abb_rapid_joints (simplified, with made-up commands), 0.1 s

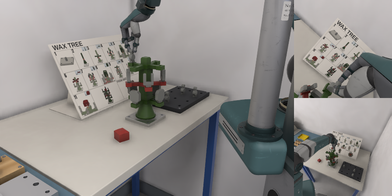R joints -50 16 98 34 1, 410 446 1058, -5 -5 -100, 65 76 -7, 2, tips 16 34 124, 16 58 126, 6 44 66. Torso joints 580. Base. Camera -572 439 1220, 94 -5 -34, -5 -100 1
MoveAbsJ [-50.2,15.7,97.8,33.6,0.8], v10, fine, tool0;
g_MoveTo 2.2;
Set_thumb [15.7,34.0,124.5];
Set_index [15.8,58.3,125.7];
Set_middle [6.4,44.0,66.2];
Set_torso [580.4];
Set_base [0.0,0.0,0.0];

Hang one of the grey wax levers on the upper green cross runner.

MoveAbsJ [-50.2,15.7,97.8,33.6,0.7], v10, fine, tool0;
g_MoveTo 0.0;
Set_thumb [15.7,36.0,124.0];
Set_index [15.8,56.3,125.2];
Set_middle [6.3,43.8,66.7];
